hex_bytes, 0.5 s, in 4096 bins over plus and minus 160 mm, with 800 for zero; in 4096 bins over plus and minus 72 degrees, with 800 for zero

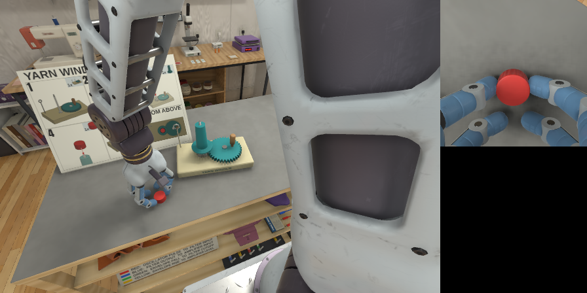R -178 433 269, 0 100 0, -65 -1 -76, 25, tips 19 -20 147, 18 20 146, -18 15 145, -18 -14 145. Camera 451, 0 69 72, 100 0 0

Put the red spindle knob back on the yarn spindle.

802803657800800800EFB80182D7F48007D57F28007DF7FA8008227FB
